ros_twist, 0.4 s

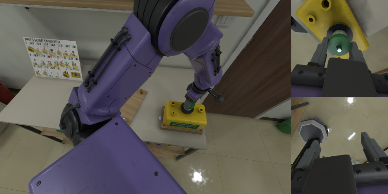R 416 -569 465, 0 0 -100, 0 -100 0, 94. L 485 135 215, 0 1 -100, 100 -10 0, 49. Base. Head 48 56. Camera 98 53 746, 37 42 -83, 74 -67 0

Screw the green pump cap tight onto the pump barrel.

right_twist: {linear: {x: 0.000, y: 0.000, z: 0.000}, angular: {x: 0.00, y: 0.00, z: 0.00}}
right_gripper: {position: 0.094}
left_twist: {linear: {x: 0.000, y: -0.001, z: -0.023}, angular: {x: 0.00, y: 0.00, z: 0.00}}
left_gripper: {position: 0.044}
cmd_vel: {linear: {x: 0.000, y: 0.000}, angular: {z: 0.000}}
head: {pan: 0.00, tilt: 0.00}
